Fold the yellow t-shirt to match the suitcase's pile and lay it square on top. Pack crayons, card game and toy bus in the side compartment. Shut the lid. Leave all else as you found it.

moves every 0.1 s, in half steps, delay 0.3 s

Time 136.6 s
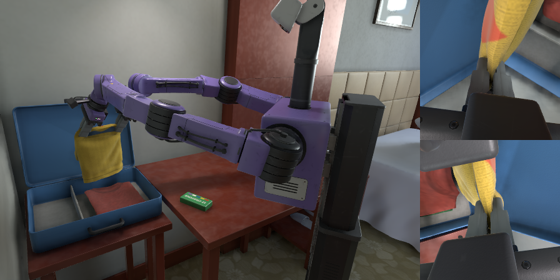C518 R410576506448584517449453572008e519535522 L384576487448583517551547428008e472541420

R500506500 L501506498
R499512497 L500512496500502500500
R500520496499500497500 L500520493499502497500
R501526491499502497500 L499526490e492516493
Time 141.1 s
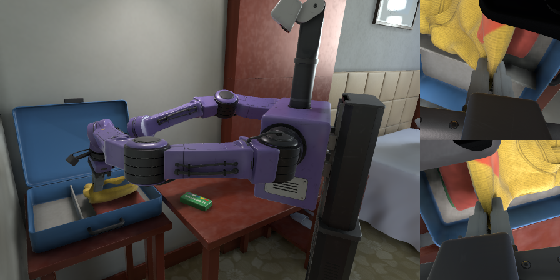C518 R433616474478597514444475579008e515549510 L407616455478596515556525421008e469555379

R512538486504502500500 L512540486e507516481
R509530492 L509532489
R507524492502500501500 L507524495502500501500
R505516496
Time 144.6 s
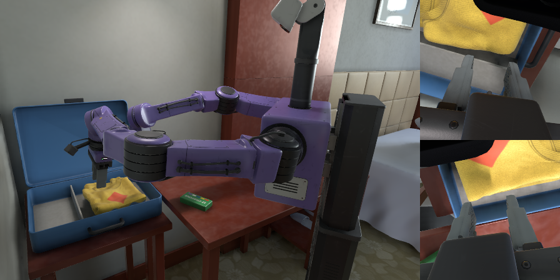C518 R437602470485599507442485580040e516543510 L411602451485599508558515420040e469547381

R488464516 L488464516
R494478510497500501500 L494478510
hold
R499496502
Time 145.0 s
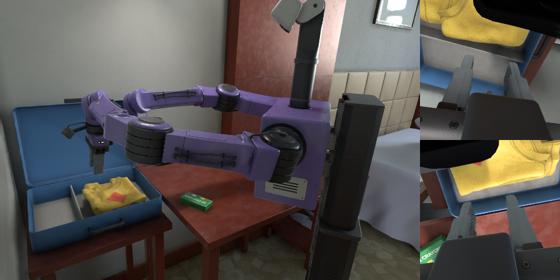C518 R434593474487599504442489581040e516541509 L408594455487599504558511419040e468543389

R500498500500500500500
hold
R500500500
hold
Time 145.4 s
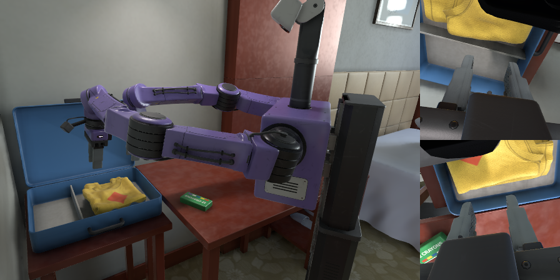C518 R433591475486599503442489581040e516540509 L407592456487599503558510419040e468543390

hold
R509498508500502500520 L507500500501494498535
R519496516498506499500 L516500500501488498500
R531492527498510499500 L528498500502482497500
R541490533498514499500e513474577 L536498502502480497500e503498479
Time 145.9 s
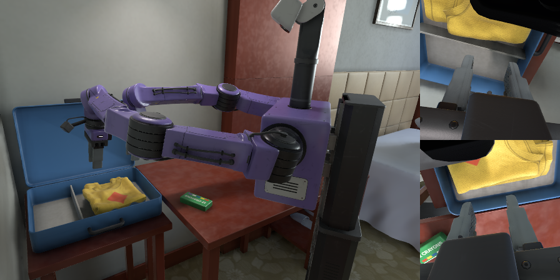C518 R433591475487599503442490581040e516540509 L407592456487599503558510419040e468543390

R550488541497516498500 L544500500505476496500
R557488545497518498500 L548500500506472494500
R565486552495520497500 L554500499507466492500
R571484557495522497500 L561500498505464491500
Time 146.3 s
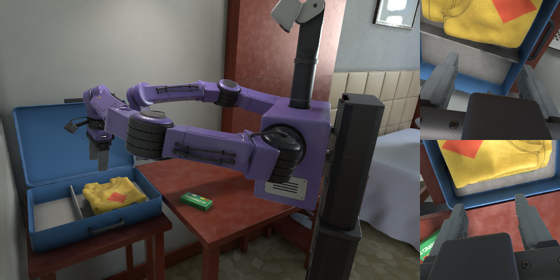C518 R438590479487599503446490584060e518536521 L411591456488599503565510425075e469542387

R580482565495526497500e552462597 L569500501506460490500
R586482571495528497500e561464598 L576500500508456491500
R591480574495530497500e568466595 L578500501508454491500
R593480575495530497500e575466590 L579500500508452491500
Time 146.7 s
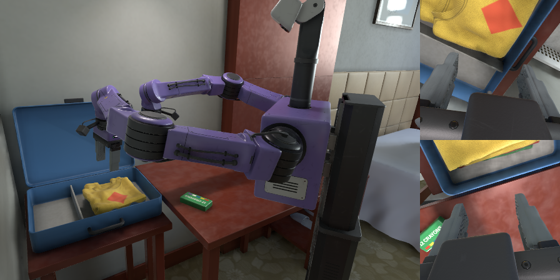C518 R447588487488599502456493589060e524530536 L420592456491599505578510438075e470540382

R593480575493530496500e578470585 L581498501509452489500
R593480575494530494500e584474579 L581498501507452488500
R593482575494530494500e587480574 L581498501507452488500
R593482575496530495500e590486568 L578500501507454488500
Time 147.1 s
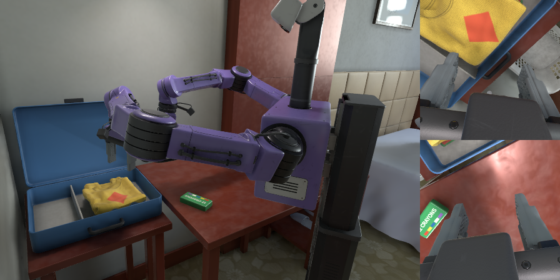C518 R461585498489599501471496596060e536524551 L432592456494600507591509461075e472538376

R593486575496528495500e594492566 L578500501509452489500
R593490575499526495500e596498562 L578502501508454491500
R596494574499524495500 L577506503507452492500
R596498574499524495500 L574508504506452494500
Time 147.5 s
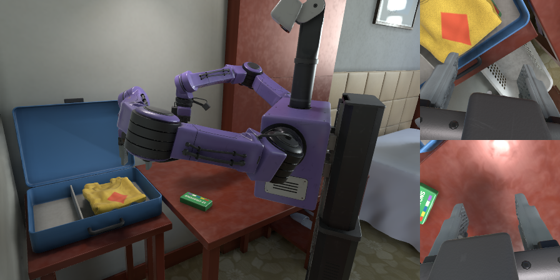C518 R476582510490600500487499599060e550522563 L445591456497599510599504486075e475535371

R596498574499522495500 L570514506505452496500e509494484
R596500574500522493500 L568518507504452498500
R596500574501522494500 L567522509503452499500
R596500574501522494500e609540535 L565522508502452501500
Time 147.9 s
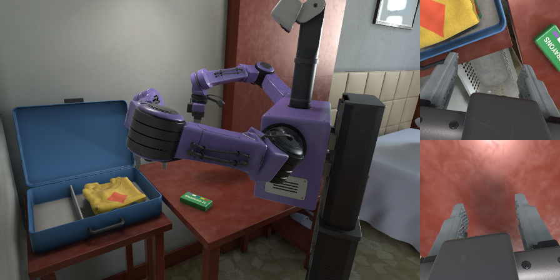C518 R491581522492600499500501600060e566523572 L457592457497599514599501513075e477533367

R596500574501522494500e608554533 L565522508502452501500
R597500575500522493500 L565522508502450501500
R597500575500522493500 L565522508502450501500
R596500574501522494500 L565522508503452502500
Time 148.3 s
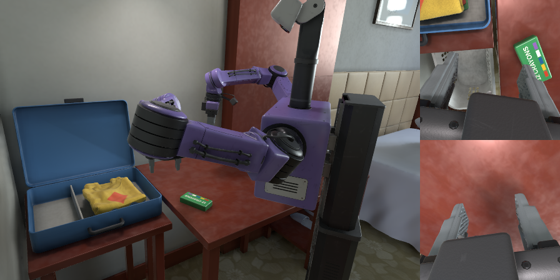C518 R506581534494600500512501599060e583529578 L467596458493599514592501539075e478531368

R592502569500520496500 L563522507503454502500e500476528
R585502565500518496500 L559520506502456501500
R574502559500516496500 L553518505503460499500
R566500554501516494500 L546516504503466499500
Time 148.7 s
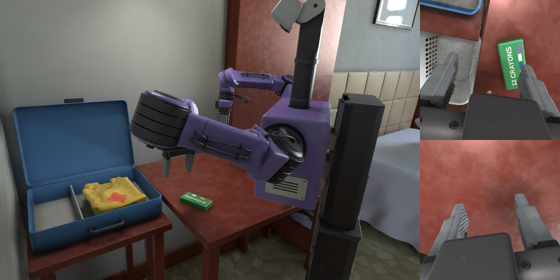C518 R521581545496600500524501597060e601541580 L477599460488598513578501562075e478526371

R558500548501514494500 L539514504503470499500
R550500541500512496500 L534512501502474501500
R543500534500510496500 L529510503500478500500
R534500529 L524508502500484500500
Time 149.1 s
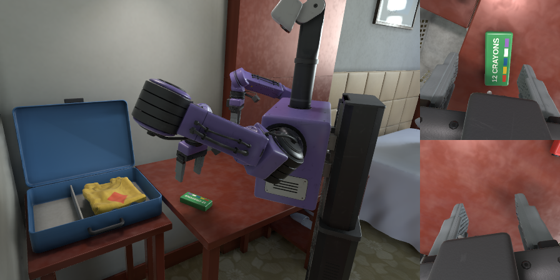C518 R533582555498600500533501594060e611555579 L486602461485598511563500578075e478523376

R521500519501506498500 L515506502500490500500
hold
hold
hold
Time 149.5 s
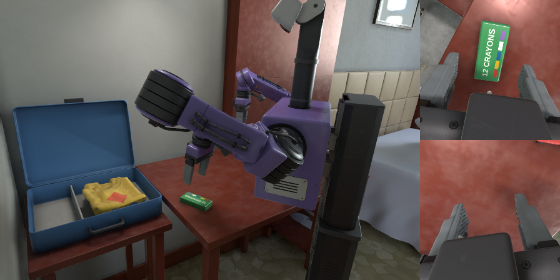C518 R540582560499600500538501593060e615562577 L490604461484598510553500585075e479520380

hold
R502504501 L500504500e497512498
R502518501e500516500 L500518500e497524498
R500536500e500534500 L500536500e497540498
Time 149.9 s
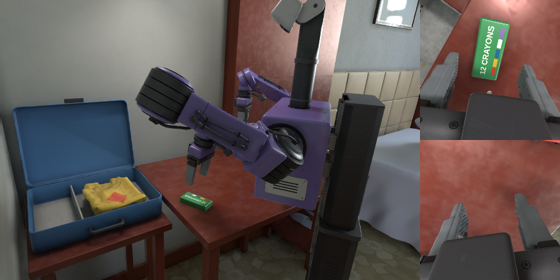C518 R541582561499600500539500592060e615562577 L491604461484598510552500585075e479519380

R498550499e500548500 L500550500e498550499
R500554500e499552502 L500552500e501554498
R500544500e499544502 L500542500e501546498
L500526500
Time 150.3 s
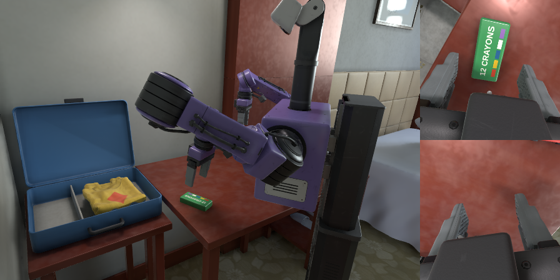C518 R541585561500600500539500592060e615566577 L491607461484598510552500585075e478524380

L500510500
hold
hold
L500512500
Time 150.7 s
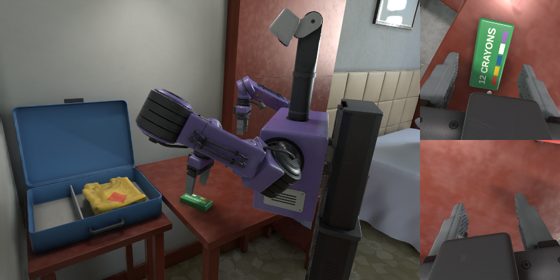C518 R541591561500600500539500592060e615572577 L491614461484598510552500585075e478530380

L503522499
L503536499
L503544499500502500500
L503548499
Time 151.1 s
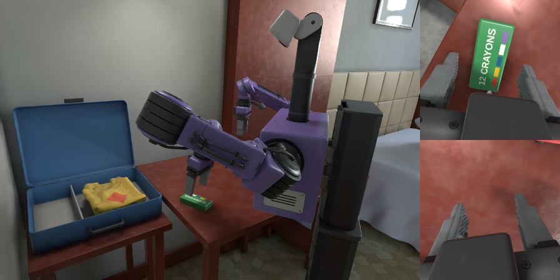C518 R541592561499600500539500592060e615572577 L491615461484598510552500585075e478530381

L503550499e484526516
L503544499500502500500
L502538501
L502524501
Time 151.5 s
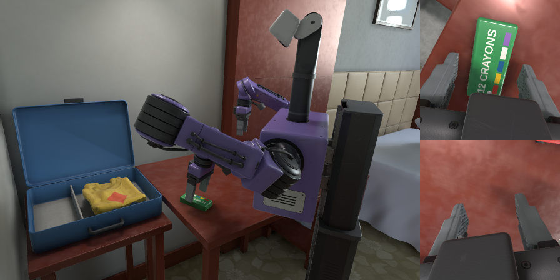C518 R541592561499600500539500592060e615572577 L491622461484598510553500585075e476533384

hold
hold
hold
hold
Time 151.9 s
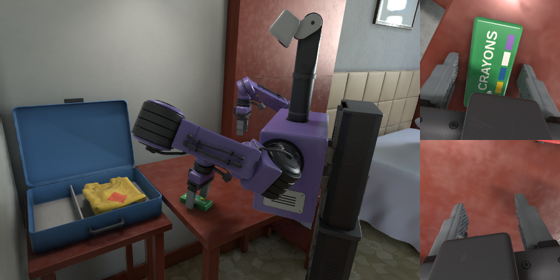C518 R541592561499600500539500592060e615572577 L492627461484598510553500585075e474536385

L500500500500502500494
hold
L500500500500500500494
hold
L500500500500500500494
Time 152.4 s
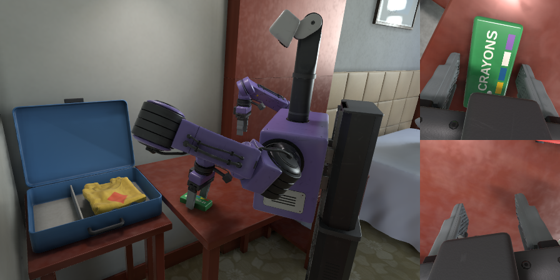C518 R541592561500600500539500592060e615572577 L492627461484598510554500584069e474536385

hold
L500500500500500500494
hold
L500500500500500500494
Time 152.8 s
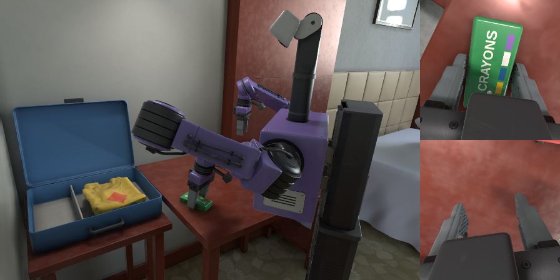C518 R541592561500600500539500592060e615572577 L492627461484598510554500584057e474536385

hold
hold
hold
L500500500500500500494
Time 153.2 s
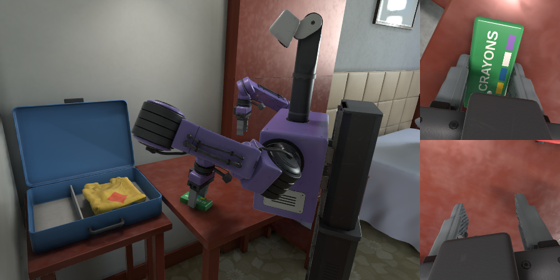C518 R541592561499600500539500592060e615572577 L492627461484598510554500584049e474536385

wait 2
L498486499
L498472499500498500500
L496454500
L496442500e516478477
L491432499500496500500e519476472
L488426497500492500500e519476467
L472428493500486500500
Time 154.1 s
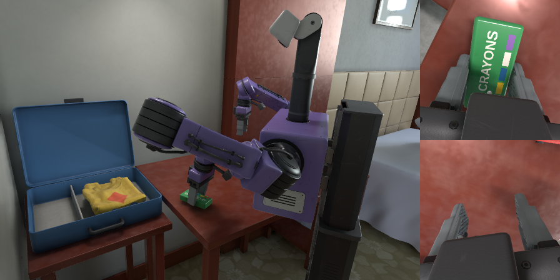C518 R541592561500600500539500592060e615572577 L491623461484598510553500585049e476533383

L456434488500480500500
L434446482500472500500
L418456478500466500500
L409466473500460500500
